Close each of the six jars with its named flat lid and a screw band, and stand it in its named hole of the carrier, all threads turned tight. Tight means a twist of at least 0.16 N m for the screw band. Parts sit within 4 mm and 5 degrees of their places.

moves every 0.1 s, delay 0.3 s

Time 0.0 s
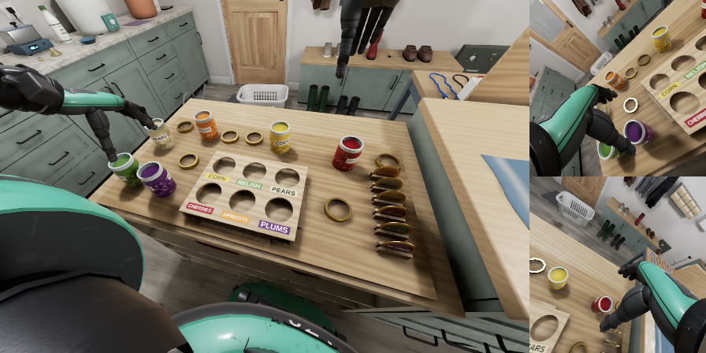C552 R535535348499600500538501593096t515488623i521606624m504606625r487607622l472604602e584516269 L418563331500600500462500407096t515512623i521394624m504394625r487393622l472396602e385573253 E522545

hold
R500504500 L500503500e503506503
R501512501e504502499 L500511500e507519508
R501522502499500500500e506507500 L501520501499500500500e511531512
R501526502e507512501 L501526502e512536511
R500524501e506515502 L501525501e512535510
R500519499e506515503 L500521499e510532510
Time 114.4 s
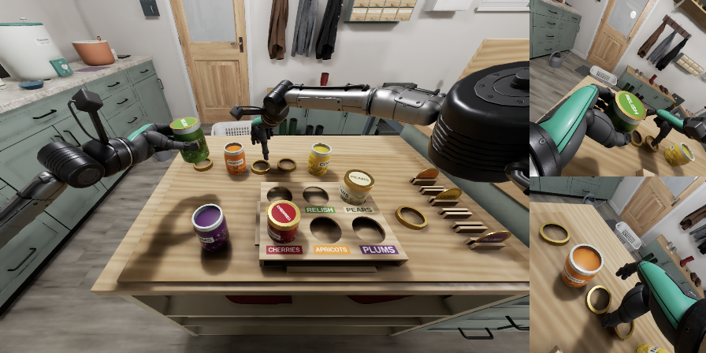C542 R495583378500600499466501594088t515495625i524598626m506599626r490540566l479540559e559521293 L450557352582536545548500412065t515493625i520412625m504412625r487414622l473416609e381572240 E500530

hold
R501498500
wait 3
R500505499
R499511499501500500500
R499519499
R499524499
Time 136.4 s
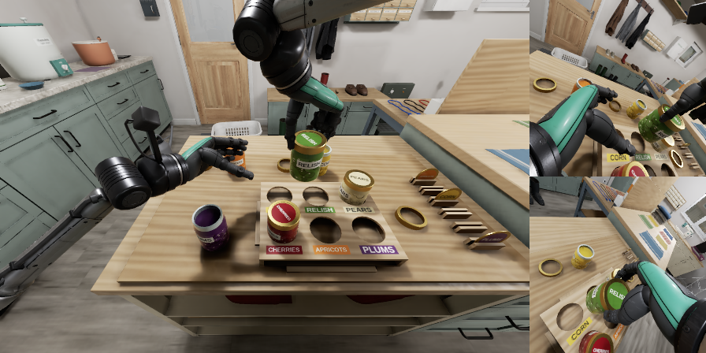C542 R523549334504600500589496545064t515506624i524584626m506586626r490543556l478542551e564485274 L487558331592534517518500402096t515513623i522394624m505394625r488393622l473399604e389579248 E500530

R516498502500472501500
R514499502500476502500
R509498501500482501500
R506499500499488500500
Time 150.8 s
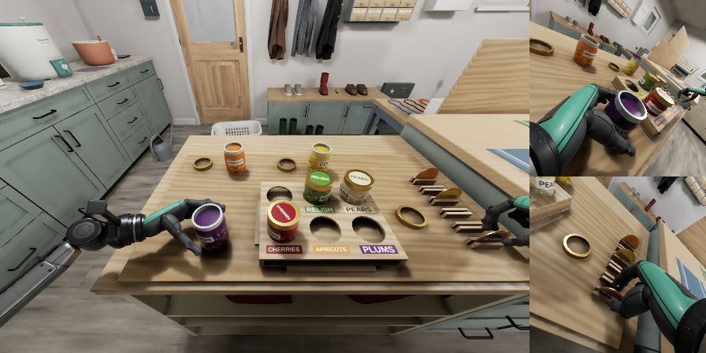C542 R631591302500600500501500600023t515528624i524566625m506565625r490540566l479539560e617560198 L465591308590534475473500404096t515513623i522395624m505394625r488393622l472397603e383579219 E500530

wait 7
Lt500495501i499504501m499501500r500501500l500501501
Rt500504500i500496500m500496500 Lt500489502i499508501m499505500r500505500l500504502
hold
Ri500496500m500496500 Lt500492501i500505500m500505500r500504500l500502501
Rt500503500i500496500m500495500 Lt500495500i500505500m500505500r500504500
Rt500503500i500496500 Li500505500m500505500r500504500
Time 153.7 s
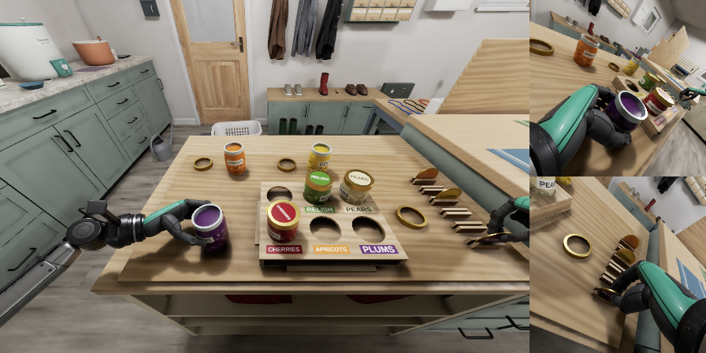C542 R631590301500600500501500600000t515538624i523554625m506553625r490540561l479540555e617560197 L465591308590535475473500404065t515492624i521412625m503411625r487413622l472413609e383579219 E500530

R487456505497505503500e510484517 L501452501
R473460510494510506500e513477523 L509452505500499499500
R459465515491516510500i499495498r499501499l500501499e514470529 L519455510500497499500
R449471518489520512500e513466534 L531467516500495500500
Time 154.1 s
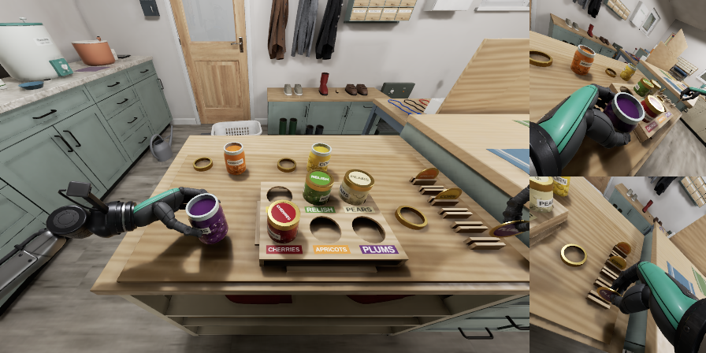C542 R630578302500600499503501600000t515538624i523554625m506553625r490540558l479540553e618558200 L465579309590535475473500404065t514492624i521412625m503411625r487413622l472416609e380574221 E500530

R446471519488521512500e510462537 L540478521500493500500
R446474518488521512500t500509497r500502499l500501499e506461540 L546490523500491500500t505468495i499519499e512505543
R447472518489521512500 L549493523501491499500
R446474517488521513500 L550497523501491499500
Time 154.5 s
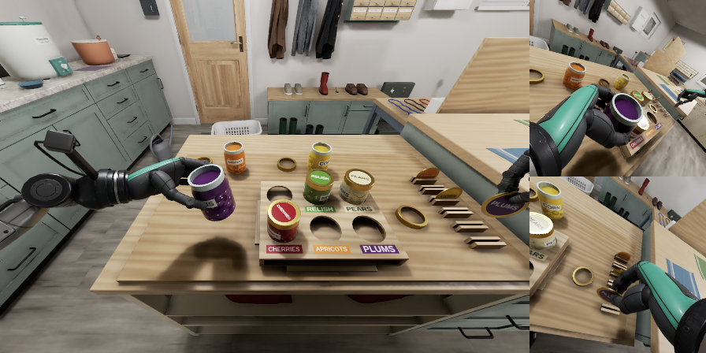C542 R615562307487599489522513597000t515538624i523554625m506552625r490541557l478541552e624546211 L473561312591535477476500403065t513492624i521412625m503411625r487413622l472416609e376565231 E500530

R446473518488521513500 L550496524500491500500
R446474517488522513500e488461538 L546496522500492500500
R446474517489522513500e484461535 L541497518501493500500
R446473516489521513500 L531498514501494500500
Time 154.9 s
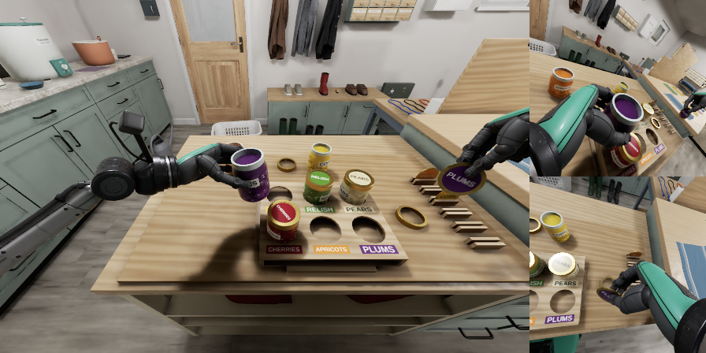C542 R592552314466592480545535582000t515538624i523554625m506553625r490543556l478542551e625530228 L492559322593534488487500401065t515492625i520412625m503411625r487414622l472416609e384572250 E500530

R446473516489521512500 L521498509500496500500
R446474515488521512500 L511498505500498500500
R445474515489521513500 L504499502
R445480514489521513500e475479525
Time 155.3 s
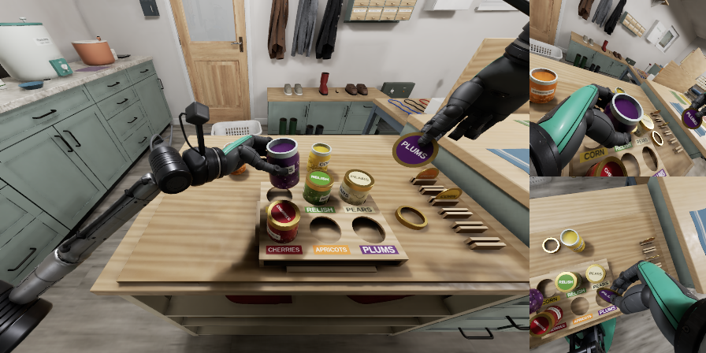C542 R568541321444580479559556559000t515538624i523554625m506553625r490543556l478542551e619514244 L509558330594534497497500400065t515492625i520411625m503411625r487414622l472416609e401581262 E500530

R446487511489522513500e476482522
R451497508489520512500e481489517
R457506504490517510500
R467511502493513508500
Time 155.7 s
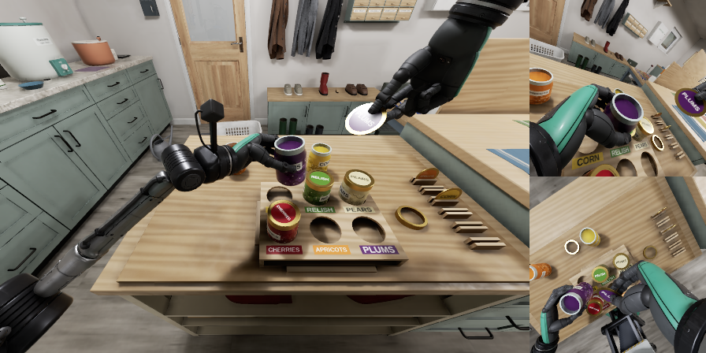C542 R545531328426566487561574529000t515538624i523554625m506553625r490543556l478542551e608504257 L512558331594534499499500400065t515492625i520412625m503411625r487414622l472416609e404582264 E500530

R478510500496509506500
R489507499498505504500
hold
hold
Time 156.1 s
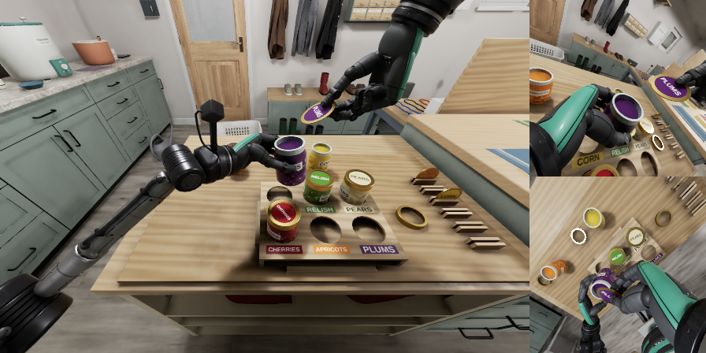C542 R526531331416554498554584503000t515538624i523554625m506553625r490543556l478542551e602501263 L512558331594534499499500400065t515492625i520412625m503411625r487414622l472416609e404582264 E500530

R500499500500500500500
Lt502468495m501510499r501504500
L498499500500499500500
L493500502500498501500
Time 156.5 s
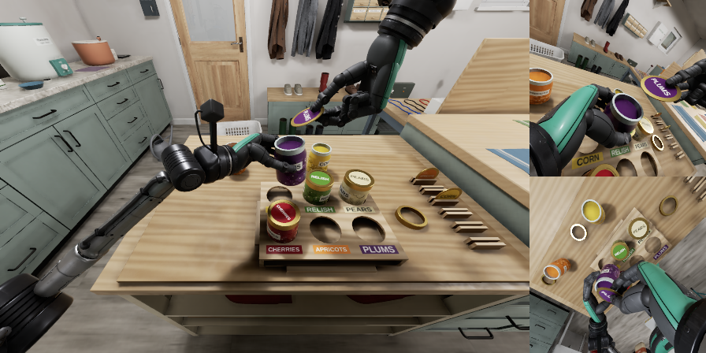C542 R523533331414551501551586499000t515538624i523554625m506553625r490543556l478542551e602502264 L512558331594534499499500400065t515492625i520412625m503411625r487414622l472416609e404582264 E500530

L485500505501497502500
L476501509501495502500
R500500499 L467501511500493503500
L460502514500492504500
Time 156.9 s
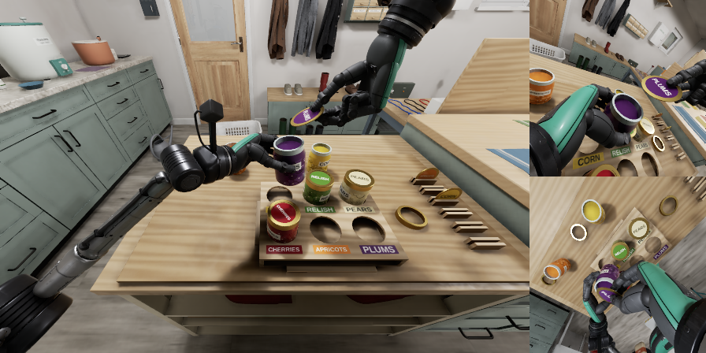C542 R523533331414551501551586499000t515538624i523554625m506553625r490543556l478542551e602502264 L511558332594535500500500400065t514492625i520412625m503411625r487414622l472416609e404582264 E500530

L457502515501491505500
R500499499 L456503516501491505500
L457504516501491504500e479487486
L460509515501492504500e482488485
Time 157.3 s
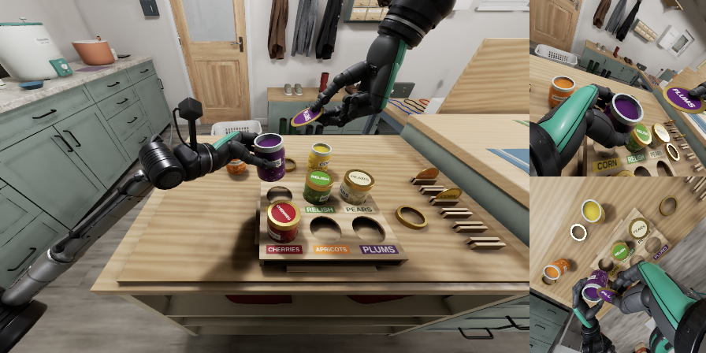C542 R523533331414551501551586499000t515538624i523554625m506553625r490543556l478542551e602502264 L498559337592539508509501400065t514492625i520412625m503411626r487414622l472416609e397579260 E500530

L465515513501493504500e486493485
L475523509500494503500t504467495e492499485
L485531505500496502500e496505486
L493533502e500507487
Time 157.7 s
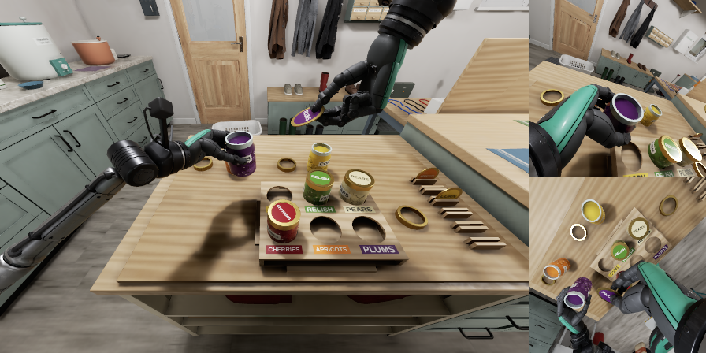C542 R523533331414551501551586499000t515538624i523554625m506553625r490543556l478542551e602502264 L481562344587544520521503402065t514492625i520412625m503411626r487414622l472416609e389575254 E500530

L498534500e502509489
L500530499e503509491
L500528499e503508493
L500520499
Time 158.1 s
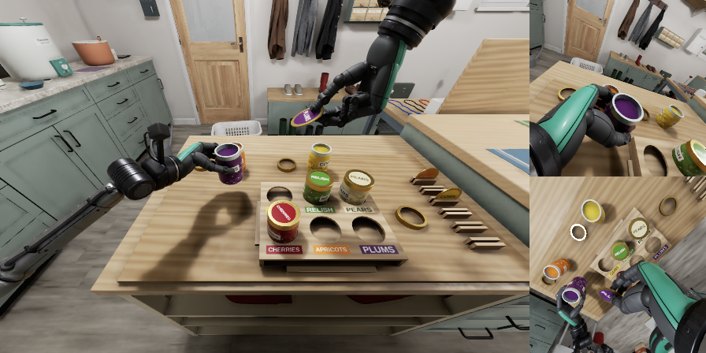C542 R523533331414551501551586499000t515538624i523554625m506553625r490543556l478542551e602502264 L473574347584547525527504404065t514492625i520412625m503411626r487414622l472416609e387576248 E500530

Rt499509497m500495497 L500513499
L500509499
L500507499
hold
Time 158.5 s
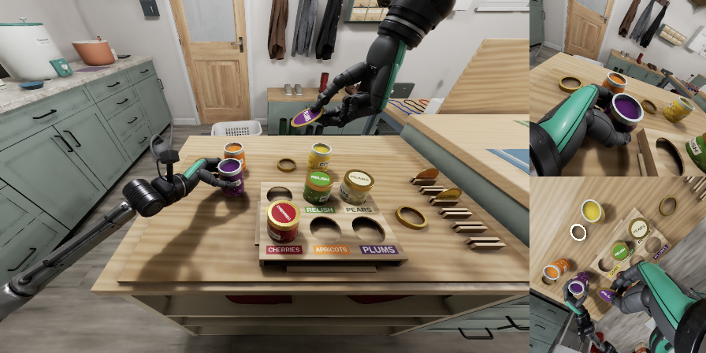C542 R523533331414551501551586499000t515538624i523554625m506553625r490543556l478542551e602502264 L473586347585547525527504404065t515492625i520412625m503411626r487414622l472416609e388579245 E500530

hold
Lt502471495i500518499
L500500500t501487499i500508500m501504499r500502500
L500500500501501500500t500501500i500499500m500499500r500499500
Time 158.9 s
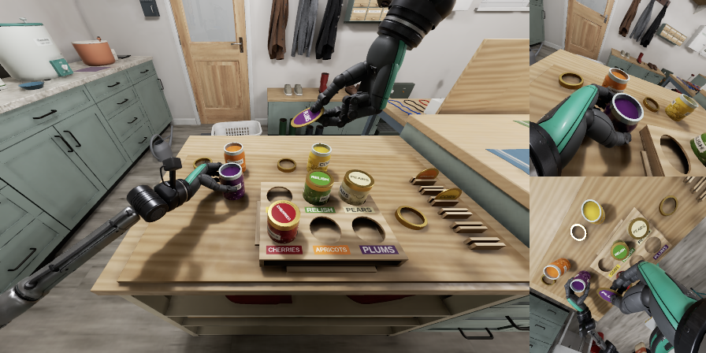C542 R523533331414551501551586499000t515538624i523554625m506553625r490543556l478542551e602502264 L473589347585547526527504404065t515492625i520411625m503411626r487414622l472416609e388580244 E500530

Ll500499500
L501500499501500501500t499501500i500498500m500498500r500498500l500498500
L501500499501500501500t500502500i500498500m500498500r500497500l500497500
L500501499501500498500t500504500i500497500m500496500r500496500l500495500
L499503499500500495500t500511500i500492500m500491500r500491500l501490498
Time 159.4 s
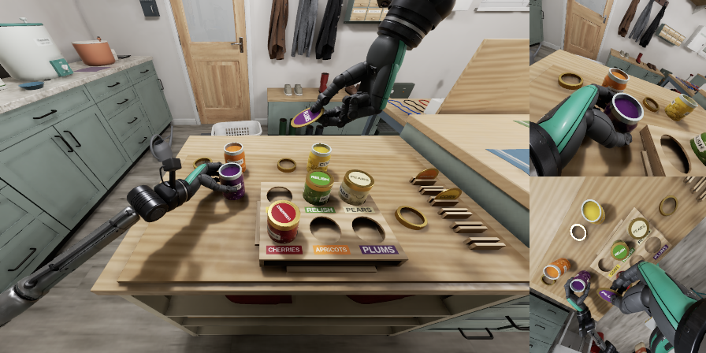C542 R523533331414551501551586499000t515538624i523554625m506553625r490543556l478542551e602502264 L473589348585546525526505404069t516494625i521410625m503410625r487413622l472416609e388580244 E500530

L499505499499500493500t500511500i500490500m500490500r500490500l501490497
L500506500499500492500i500494500m500494500l500492497
L500506500499500492500i501500500m501500500l499495498
L499505500499499494500i500503500
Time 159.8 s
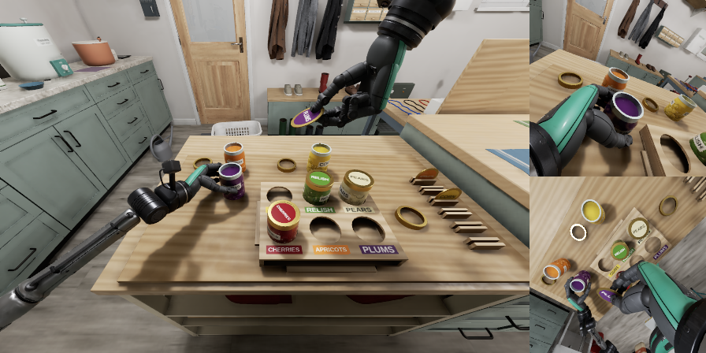C542 R523533331414551501551586499000t515538624i523554625m506553625r490543556l478542551e602502264 L473590347586544526526505404078t515498625i521405625m503405626r487408622l472409608e388581243 E500530

hold
L500500500500500499500
L500499500500500499500
hold
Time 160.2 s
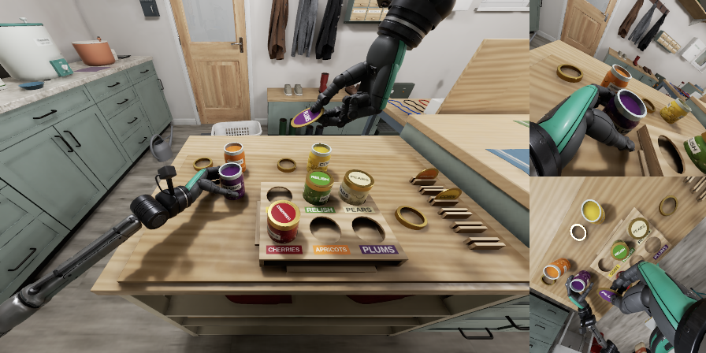C542 R523533331414551501551586499000t515538624i523554625m506553625r490543556l478542551e602502264 L473592347590535525527501404091t515506625i521401625m504400626r487401622l472401605e389582242 E500530

Lt500498500i500503500m500502500r500501500l500502501
Lt500496500i500506500m500504500r500504500l500504502
Lt500496500m500504500
Lt500496500i500505500m500504500r500504500l501504502
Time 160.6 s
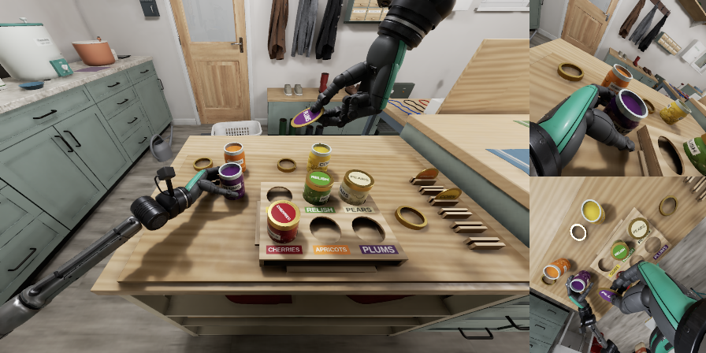C542 R523533331414551501551586499000t515538624i523554625m506553625r490543556l478542551e602502264 L473592348590534526527500404090t515506625i521401625m504401626r487401622l472400605e389582242 E500530

Lt500496500i500506500m500504500r500504500l501504502
Lt500496500m500505500r500504500l500504502
Lt500496500i500501500m500505500r500504500l500504502
Lt500497500m500505500r500504500l500505501
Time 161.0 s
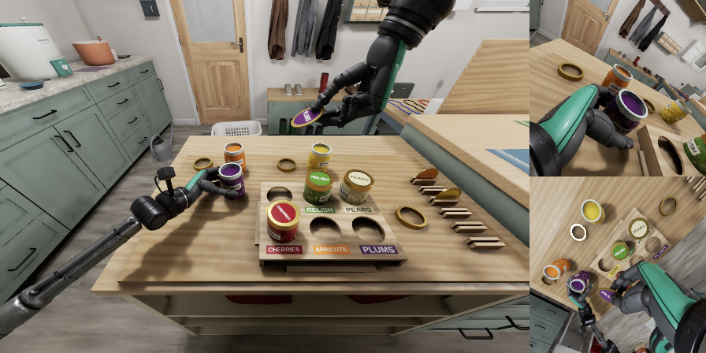C542 R523533331414551501551586499000t515538624i523554625m506553625r490543556l478542551e602502264 L473592348590534526527500404079t515501625i521408625m504406626r487405622l472405607e389582242 E500530

Lt500497500m499500500r500504500
Lt500497500m500499500r500504500l500503500
Lt500497500r500504500l499500499
Lt499497500r500499500l499498499
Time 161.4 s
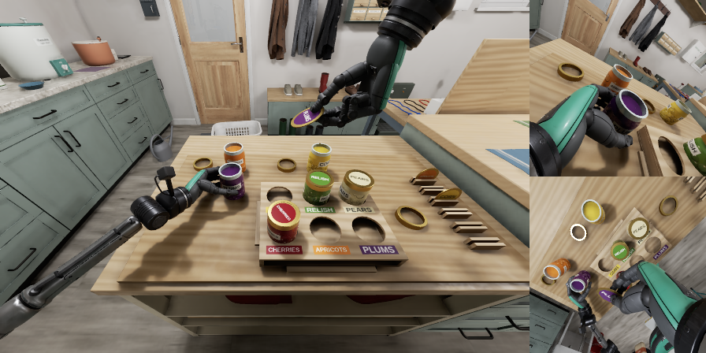C542 R523533331414551501551586499000t515538624i523554625m506553625r490543556l478542551e602502264 L473592348590534526527500404072t515497625i521409625m504409626r487410622l473413610e389582242 E500530

Lt499497500l499497498
Lt500497500
Lt500497500l499495498
Lt500496500i500504501m500502500l499492498
Lt501484499i500511501m500505500r500501500l499493498
Lt502472496i500517500m500509499r500503500
L500499499t502469495i500519499m500509499l500499500
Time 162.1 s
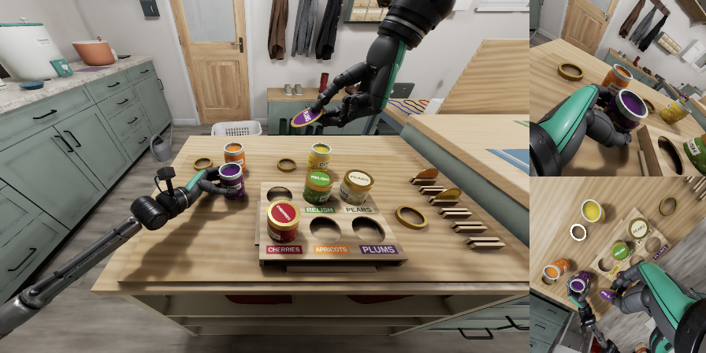C542 R523533331414551501551586499000t515538624i523554625m506553625r490543556l478542551e602502264 L473592348590534526527500404069t515492625i521408625m504408626r487410622l473417611e389582242 E500530

L500493499t502469495i500520499m500510499r500504500l500501500
L500485500t502469494m500511499
L500471500
L500460500r501504500l500501500
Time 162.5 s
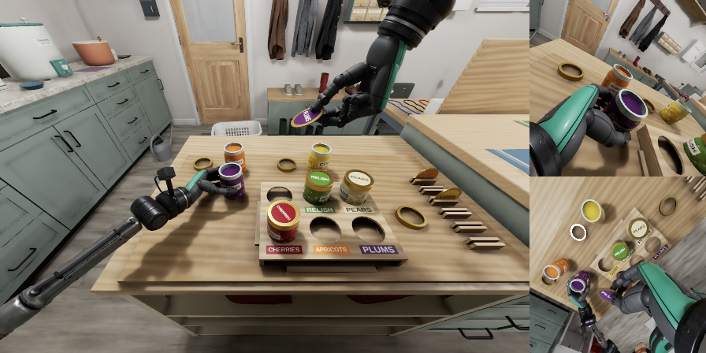C542 R523533331414551501551586499000t515538624i523554625m506553625r490543556l478542551e602502264 L473592347590534526527500404065t515490625i521410626m504409625r487410622l472411609e389582241 E500530

L501452499
L504449498500501500500e494486514
L515452494501503500500e498488518
Rt501509497 L526458490501506500500e505494521
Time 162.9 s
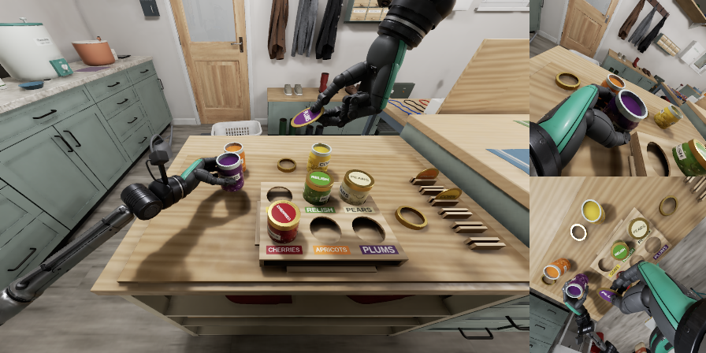C542 R523533331414551501551586499000t515538624i523554625m506553625r490543556l478542551e602502264 L473580347590534526527500404065t514490624i521410626m504409625r487410622l472413609e388580243 E500530

L539472485500508500500e513503522
L547483482500510500500e519508522
L552492480500511499500e523511521
L551494480500511499500e524510521
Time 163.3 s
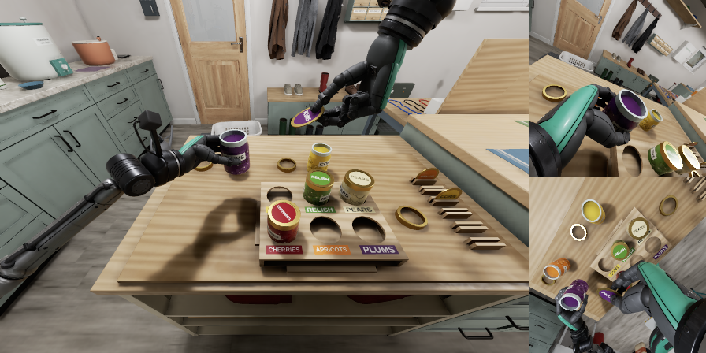C542 R523533331414551501551586499000t515538624i523554625m506553625r490543556l478542551e602502264 L481562344592535521522500402065t514490624i521410626m504409625r487410622l472413609e388576250 E500530

L546496482500509500500t504469494i499520499r500504500l500501500e523508519
L539496485501508500500
L529497488501506500500
L519498492500504500500
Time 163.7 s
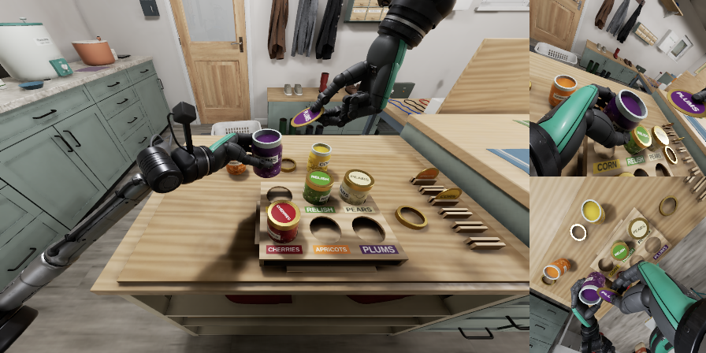C542 R523533331414551501551586499000t515538624i523554625m506553625r490543556l478542551e602502264 L501559335594534506507500400065t514490624i521410626m504409625r487410622l472413609e396579259 E500530

L508498496500502500500
L502499498
hold
hold
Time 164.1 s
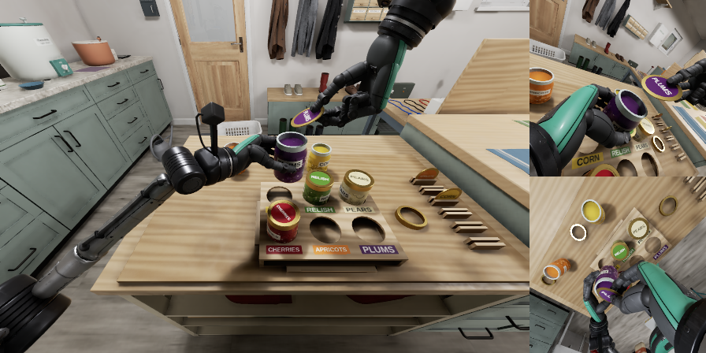C542 R523533331414551501551586499000t515538624i523554625m506553625r490543556l478542551e602502264 L512558331594534500499500400065t515490624i520410625m504410626r487411622l473414609e404582264 E500530

R495504499501500499500
R490508499502499498500
R486512499502498497500
R486513499502498497500
R489513499
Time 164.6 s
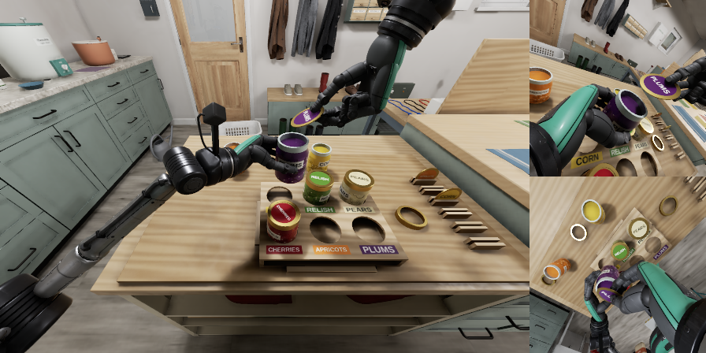C542 R523534331414552501552586500000t515538624i523554625m506553625r490543556l478542551e602502264 L512558331594534499499500400065t515490624i520410625m504410625r487411622l473414609e404582264 E500530

R494510499
R498506499501500500500
hold
hold
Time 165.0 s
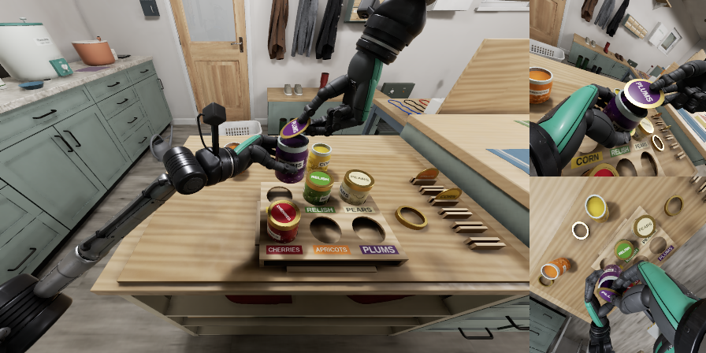C542 R518539331416555500555584503000t515538624i523554625m506553625r490543556l478542551e600502266 L512558331594534499499500400065t515490624i520410625m504410626r487411622l473414609e404582264 E500530

hold
Rt500504499i500498500m500497499
R501500499t500501500i500499500m500499500
R501501499t500499500i500501500m500501500
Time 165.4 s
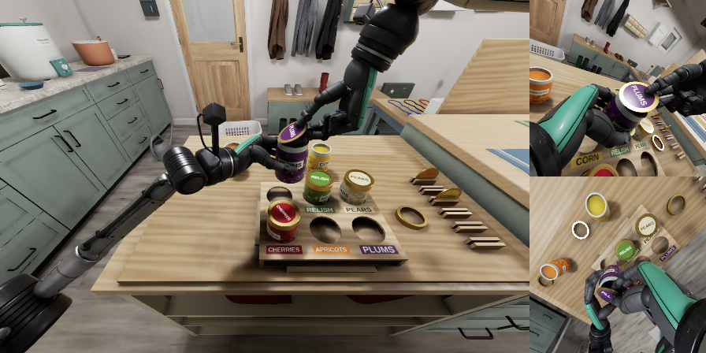C542 R517541331416555501555584504000t515538624i523554625m506553625r490543556l478542551e600502266 L512558331594534499499500400065t515490624i520410625m504410625r487411622l473414609e404582264 E500530

Rt500498500i500502500m500502500
Ri500503499m500503499
R501500500t500497500i500503500m500503500
R503500500i500504500m500505500r500499502l500499501
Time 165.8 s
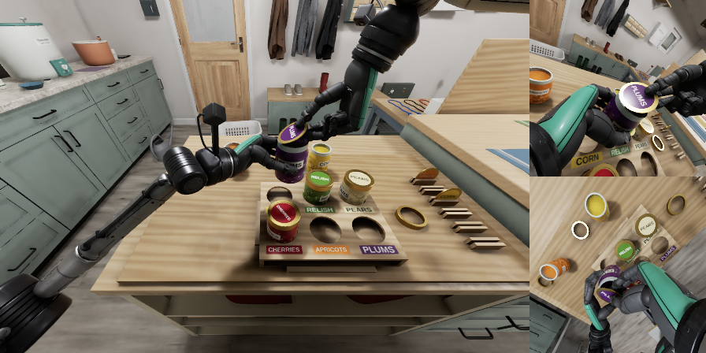C542 R517541331416555501555584504003t515536624i524554625m506554625r490543556l478542551e600502266 L512558331594534499499500400065t515490624i520410625m504410626r487411622l473414609e404582264 E500530

R506499499i500504500m500505500r500498504l500499502
R507499499i500503500r500499503l501498505
R507499499r500498506l501499503
R507500499r500500504l501498505
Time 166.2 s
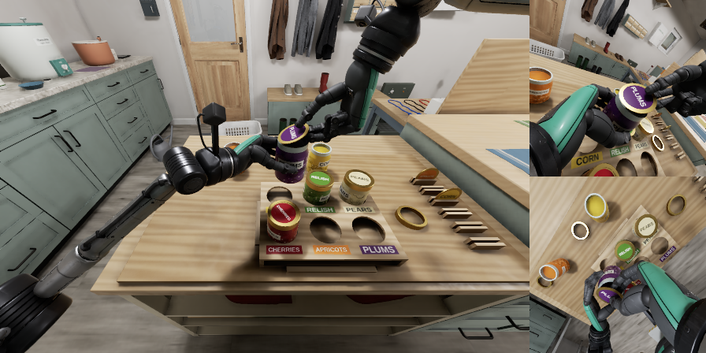C542 R518541331416555501555584504010t515534624i524558625m506558625r490543557l478542551e600503266 L512558331594534499499500400065t515490624i520410625m504410626r487411622l473414609e404582264 E500530

R507502499r500500504l500499504
R508503500r500500502l500499504e503499496
R509502500r500500502
R511499499
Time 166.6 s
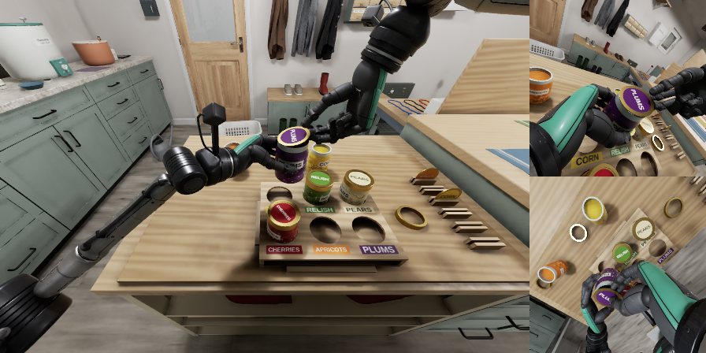C542 R521541331416555501555584504013t515533624i524561625m506561625r490541563l479540556e602503265 L512558331594534499499500400065t515490624i520410625m504410626r487411622l473414609e404582264 E500530

R511498499r500500502
R508497500r500499501
Rr500499501
R500499499
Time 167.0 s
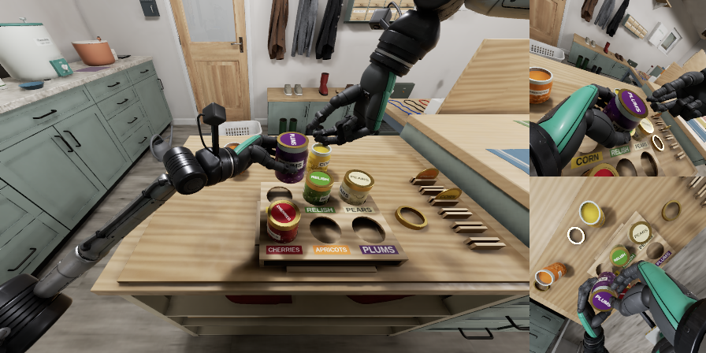C542 R525542331416555501555584504013t515533624i524561625m506561625r490541565l478539559e604504263 L512558331594534499499500400065t515490624i520410625m504410626r487411622l473414609e404582264 E500530

hold
hold
hold
R504497500502497499500t500493500i500506500m500506500 L493498499500498500500
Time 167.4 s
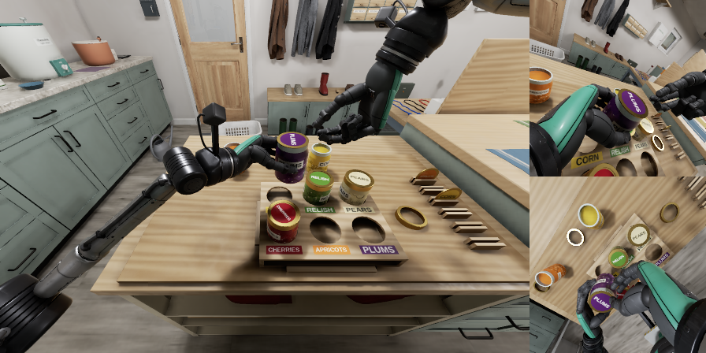C542 R527542331416555501555584504013t515533624i524561625m506561625r490540566l478539559e605504262 L512558331594534499499500400065t515490624i520410625m504410625r487411622l473414609e404582264 E500530

R508494501504493497500t500488500i500512500m500512500 L484498499500497500500
R512491503507487495500t500483500i500517500m500516500 L471498499500494501500
R512492507509483494500t500482500i500518500m500518500 L462497498500492501500
R507499516512478492500t500481500i500518500m500518500 L457498498500491501500
R501508525514474490500t500481500i500518500m500518500 L458498498501492500500
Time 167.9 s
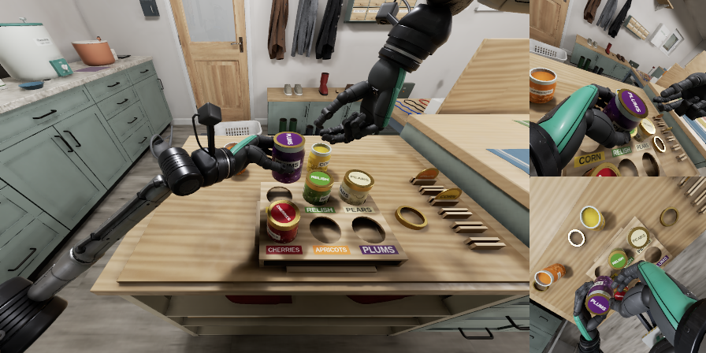C542 R528541331417556498556583508023t515528624i524566625m506566625r490540566l478539559e605504262 L509558331594534501502500400065t515490624i520410625m504410626r487411622l473414609e402582262 E500530

R494516532515473490500t500484500i500516500m500516500e480499521 L466498499501494500500e476488479
R489521536515472490500i500510500m500510500e477501523 L477499499500495501500e484489486
R487523538516472490500e476505524 L489498499
R487523538516472490500e476508523
